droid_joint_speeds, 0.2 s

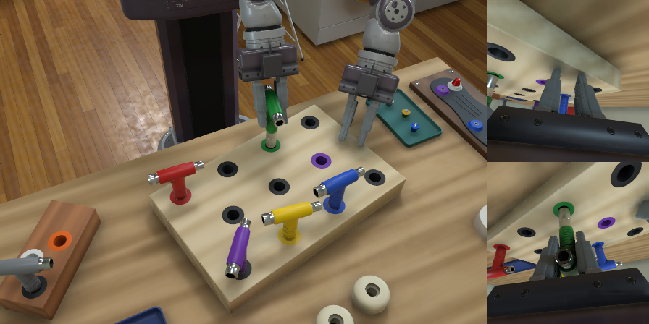R joints -25 26 21 91 -46 21 73, 548 -25 115, 50 -6 -86, 12 99 0, 26. L joints 3 26 45 70 70 28 -106, 593 119 63, 46 -42 -78, 68 74 0, 24. Torso joints 700. Camera 1090 -256 690, -61 20 -76, 32 95 -1

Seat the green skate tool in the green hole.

[0.01, 0.03, 0.09, -0.04, -0.13, -0.05, 0.13, 1.00, 0.00, 0.00, 0.00, 0.00, 0.00, 0.00, 0.00, 0.74, 0.000]
